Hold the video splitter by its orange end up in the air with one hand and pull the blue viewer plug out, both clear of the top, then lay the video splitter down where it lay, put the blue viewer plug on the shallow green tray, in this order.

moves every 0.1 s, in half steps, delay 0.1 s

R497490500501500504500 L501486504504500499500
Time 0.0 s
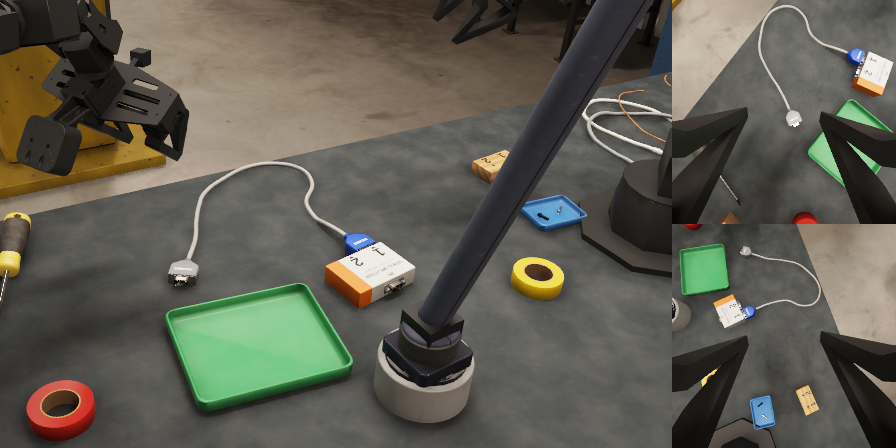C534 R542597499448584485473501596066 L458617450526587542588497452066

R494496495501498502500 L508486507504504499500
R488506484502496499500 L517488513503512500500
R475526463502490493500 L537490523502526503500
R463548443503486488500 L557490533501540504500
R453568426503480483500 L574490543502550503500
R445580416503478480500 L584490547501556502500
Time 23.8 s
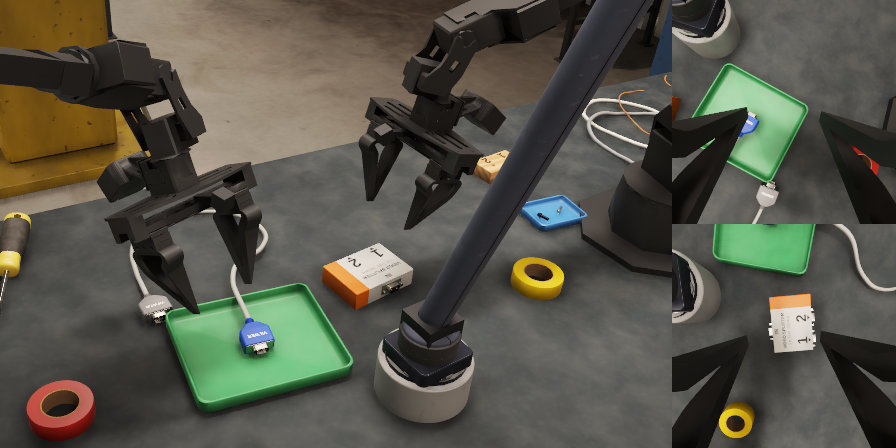C534 R526634452480596481442504581066 L482632407536587467435498424066

hold
hold
hold
hold
hold
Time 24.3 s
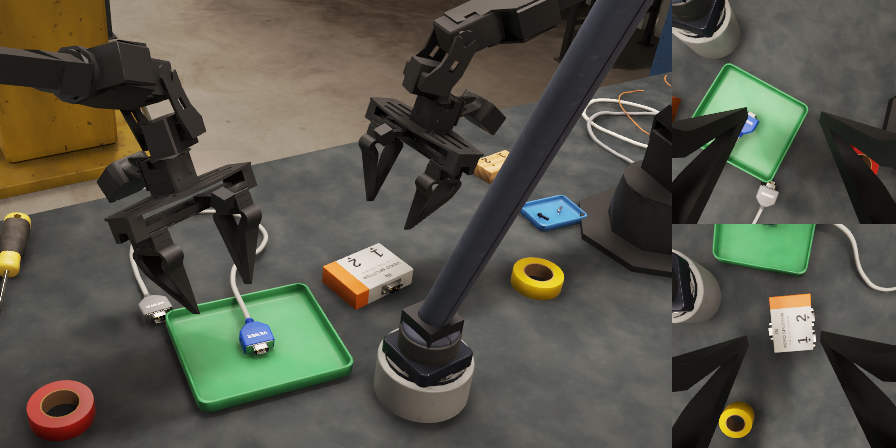C534 R526634452480596481442504581066 L482632407536587467435498424066

done
